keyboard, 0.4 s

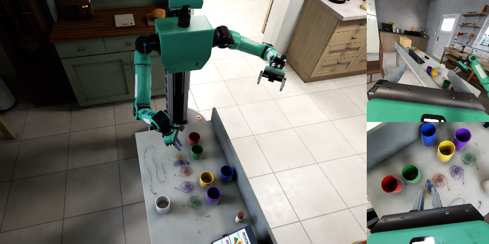R 7 1085 763, 46 87 -15, -21 -6 -98, 19. L 482 851 1006, -41 7 -91, -91 -3 40, 110. Camera 1228, 2 76 65, 100 -2 0

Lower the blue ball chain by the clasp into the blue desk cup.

R> d21 f46 s5 i4 q3 j7
